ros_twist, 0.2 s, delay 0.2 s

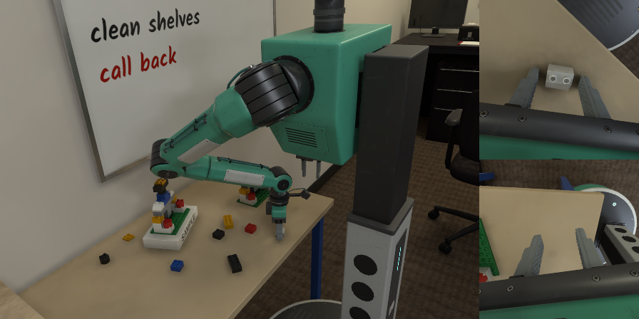R 243 -288 109, -1 1 -100, -97 -26 1, 44. L 216 -11 16, 0 0 -100, -51 86 0, 54. Base. Camera -375 888 817, 58 -69 -43, -79 -62 -6

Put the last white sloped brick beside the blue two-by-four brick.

right_twist: {linear: {x: 0.000, y: 0.000, z: 0.000}, angular: {x: 0.00, y: 0.00, z: 0.00}}
right_gripper: {position: 0.044}
left_twist: {linear: {x: 0.000, y: 0.002, z: -0.004}, angular: {x: 0.02, y: 0.00, z: 0.00}}
left_gripper: {position: 0.006}
cmd_vel: {linear: {x: 0.000, y: 0.000}, angular: {z: 0.00}}
